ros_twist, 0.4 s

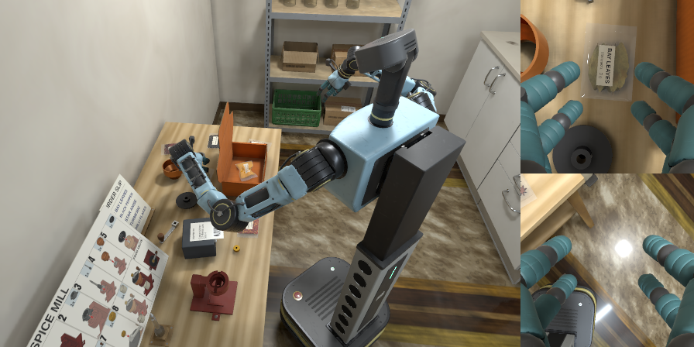R 482 -265 1071, 46 5 -89, 10 -99 0, 55, tips 19 -35 131, 19 35 131, -19 35 131, -19 -35 131. L 577 341 911, 40 -37 -84, -67 -75 1, 42, tips 19 29 131, 19 -29 131, -19 -30 131, -19 29 131. Base. Camera -370 744 1862, 57 -43 -70, -60 -80 0

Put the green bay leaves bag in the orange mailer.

right_twist: {linear: {x: 0.000, y: 0.000, z: 0.000}, angular: {x: 0.00, y: 0.00, z: 0.00}}
right_gripper: {position: 0.055}
right_thumb: {thumb_x: 0.000, thumb_y: 0.000, thumb_z: 0.000}
right_index: {index_x: 0.000, index_y: 0.000, index_z: 0.000}
right_middle: {middle_x: 0.000, middle_y: 0.000, middle_z: 0.000}
right_ring: {ring_x: 0.000, ring_y: 0.000, ring_z: 0.000}
left_twist: {linear: {x: 0.041, y: -0.039, z: -0.075}, angular: {x: 0.00, y: 0.00, z: 0.00}}
left_gripper: {position: 0.042}
left_thumb: {thumb_x: 0.000, thumb_y: 0.000, thumb_z: 0.000}
left_index: {index_x: 0.000, index_y: 0.000, index_z: 0.000}
left_middle: {middle_x: 0.000, middle_y: 0.000, middle_z: 0.000}
left_ring: {ring_x: 0.000, ring_y: 0.000, ring_z: 0.000}
cmd_vel: {linear: {x: 0.000, y: 0.000}, angular: {z: 0.000}}
